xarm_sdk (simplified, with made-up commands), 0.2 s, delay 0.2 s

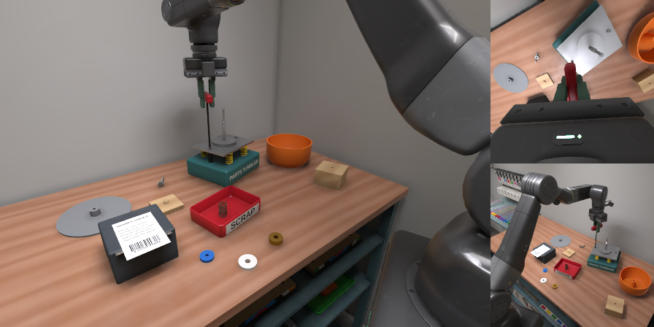R 693 -218 246, 0 0 -100, -59 -81 0, 16. Base. Camera 183 348 402, 50 -76 -42, -83 -56 0
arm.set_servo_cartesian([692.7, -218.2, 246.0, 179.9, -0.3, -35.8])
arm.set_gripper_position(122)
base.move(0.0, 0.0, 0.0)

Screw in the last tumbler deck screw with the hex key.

arm.set_servo_cartesian([692.8, -218.8, 245.0, 180.1, -0.2, -83.8])
arm.set_gripper_position(0)
base.move(0.0, 0.1, 0.0)
